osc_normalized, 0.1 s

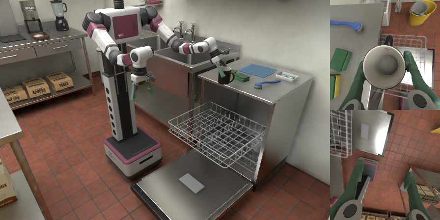R 563 -212 980, 0 0 -100, 0 -100 0, 100. L 633 383 966, 54 20 -82, 34 -94 0, 88. Camera 1453 -784 1507, -67 54 -51, 64 77 -2

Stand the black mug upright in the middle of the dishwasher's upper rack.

[0.000, 0.001, 0.000, 0.000, 0.000, 0.000, -1.00, 0.017, -0.038, 0.014, 0.007, 0.003, -0.039, -0.59]
